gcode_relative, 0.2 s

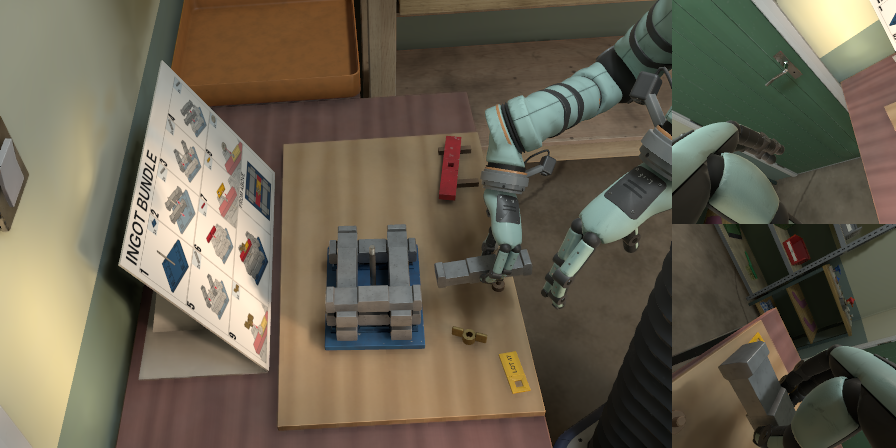R 364 -265 100, 30 -9 -95, 48 88 6, 25, tips 13 21 104, 18 57 105, 3 58 105. L 469 -36 403, 0 0 -100, -100 0 0, 81, tips 13 10 103, 18 -89 104, 3 -90 105. Base. Camera 885 228 962, -33 -59 -74, -84 54 -5

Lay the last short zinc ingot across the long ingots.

T1 G91 G1 X2.9 Y-23.2 Z38.5 A0.0 B0.1 C-0.6 S10.0
T1 M100 (thumb) 0.0 -1.0 0.9
T1 M100 (index) -0.2 1.2 0.0
T2 G91 G1 X-0.4 Y0.1 Z0.2
